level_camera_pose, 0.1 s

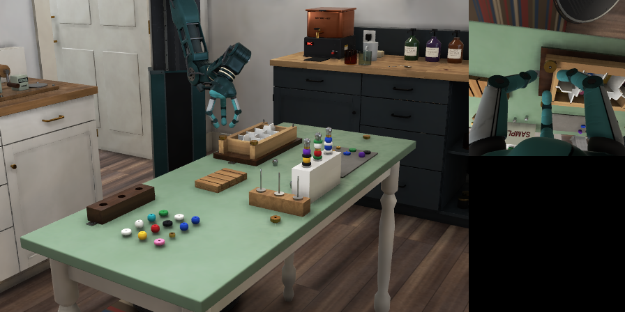R -46 516 2012, 1 100 -4, 85 1 53, 40, tips 0 -28 152, 24 14 152, -24 14 152. Base. Camera 644, -1 30 95, 100 2 0
R489629753501600496585501553040t500500500i500500500m500500500 B500500500

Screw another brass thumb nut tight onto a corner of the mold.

R488629753501600496585501553039i499500500 B512500522
